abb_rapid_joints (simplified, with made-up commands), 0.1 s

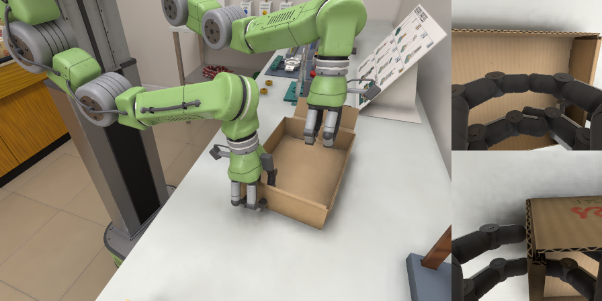R joints -9 -4 43 68 141 114 60, 557 -125 862, 23 2 -97, -2 100 2, 8, tips 19 -7 128, 18 17 128, -18 16 129, -18 -5 129. L joints -15 27 38 43 149 123 -113, 640 3 966, 11 -23 -97, 3 -97 23, 0, tips 19 7 128, 18 -4 128, -18 11 116, -18 3 130. Torso joints 745. Base. Camera 715 -486 1319, -43 66 -62, 85 53 -3
T_ROB_R: MoveAbsJ [-9.1,-4.3,42.9,68.3,141.3,114.5,59.9], v10, fine, tool0;
T_ROB_R: g_MoveTo 7.9;
T_ROB_R: Set_thumb [18.7,-7.1,127.6];
T_ROB_R: Set_index [18.4,16.8,128.1];
T_ROB_R: Set_middle [-18.4,16.3,128.5];
T_ROB_R: Set_ring [-18.4,-5.1,129.4];
T_ROB_L: MoveAbsJ [-14.6,27.4,38.3,43.3,148.6,122.6,-112.9], v10, fine, tool0;
T_ROB_L: g_MoveTo 0.0;
T_ROB_L: Set_thumb [18.9,6.8,127.8];
T_ROB_L: Set_index [18.4,-4.0,127.6];
T_ROB_L: Set_middle [-18.4,11.0,115.5];
T_ROB_L: Set_ring [-18.4,2.8,130.5];
Set_torso [744.9];
Set_base [0.0,0.0,0.0];

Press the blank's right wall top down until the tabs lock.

T_ROB_R: MoveAbsJ [-9.1,-4.3,42.8,68.3,141.3,114.4,60.0], v10, fine, tool0;
T_ROB_R: g_MoveTo 6.9;
T_ROB_R: Set_thumb [18.7,-6.9,127.5];
T_ROB_R: Set_index [18.4,15.5,127.4];
T_ROB_R: Set_middle [-18.4,11.9,127.1];
T_ROB_R: Set_ring [-18.4,2.1,125.0];
T_ROB_L: MoveAbsJ [-7.7,24.6,44.2,40.9,143.5,131.3,-125.0], v400, fine, tool0;
T_ROB_L: Set_thumb [18.8,9.9,128.8];
T_ROB_L: Set_index [18.4,-7.1,128.6];
T_ROB_L: Set_middle [-18.4,-4.4,130.5];
T_ROB_L: Set_ring [-18.4,3.8,127.5];
Set_base [0.1,0.0,0.0];
